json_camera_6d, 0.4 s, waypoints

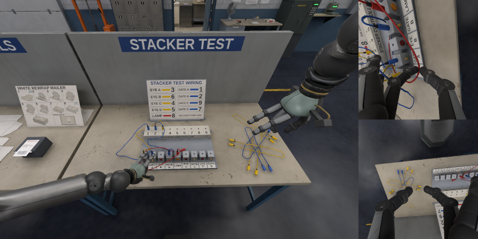R 346 32 469, 0 71 71, -100 0 0, 23, tips 0 -21 145, 23 103 129, 0 19 146, -23 103 129. L -181 268 749, 19 16 97, -24 96 -11, 0, tips 0 12 146, 23 -83 143, 0 -6 148, -23 -84 143. Base. Head 0 45. Camera 792, 0 -71 -71
{"right": {"position": [0.346, 0.032, 0.469], "rotation": [0.000, 0.708, -0.706, -1.000, -0.001, -0.001], "gripper": 0.023, "thumb": [0.000, -0.021, 0.145], "index": [0.023, 0.103, 0.129], "middle": [0.000, 0.019, 0.146], "ring": [-0.023, 0.103, 0.129]}, "left": {"position": [-0.181, 0.268, 0.749], "rotation": [0.951, 0.211, -0.224, -0.241, 0.964, -0.114], "gripper": 0.000, "thumb": [0.000, 0.012, 0.146], "index": [0.023, -0.083, 0.143], "middle": [0.000, -0.006, 0.148], "ring": [-0.023, -0.084, 0.143]}, "base": [0.000, 0.000, 0.000], "head": [0.000, 0.786]}

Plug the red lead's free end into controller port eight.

{"right": {"position": [0.346, 0.032, 0.470], "rotation": [0.000, 0.707, -0.707, -1.000, -0.001, -0.001], "gripper": 0.023, "thumb": [0.000, -0.021, 0.144], "index": [0.023, 0.103, 0.129], "middle": [0.000, 0.020, 0.146], "ring": [-0.023, 0.103, 0.129]}, "left": {"position": [-0.148, 0.303, 0.715], "rotation": [0.964, 0.172, -0.204, -0.224, 0.938, -0.264], "gripper": 0.000, "thumb": [0.000, -0.009, 0.137], "index": [0.023, -0.082, 0.144], "middle": [0.000, 0.022, 0.132], "ring": [-0.023, -0.078, 0.145]}, "base": [0.000, 0.000, 0.000], "head": [0.000, 0.787]}
